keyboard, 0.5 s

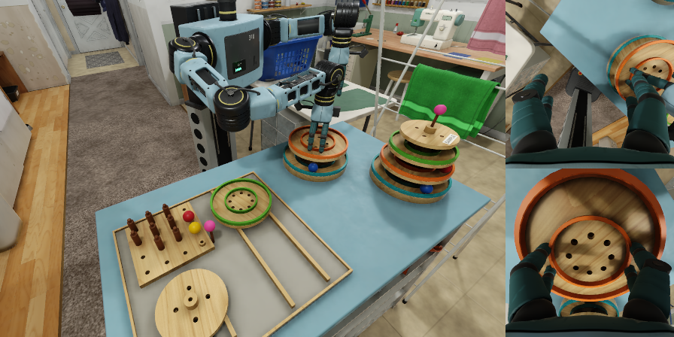R 214 455 712, 1 100 0, 33 0 94, 106, tips 19 -60 131, 19 62 131, -19 62 131, -19 -61 131. L 288 331 881, 0 100 0, -23 0 -97, 112, tips 19 66 131, 19 -66 131, -19 -66 131, -19 66 131. Base. Camera 555, -2 63 77, 100 3 0

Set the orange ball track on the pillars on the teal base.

R> f4 w1 x15 ring 0 -1 0
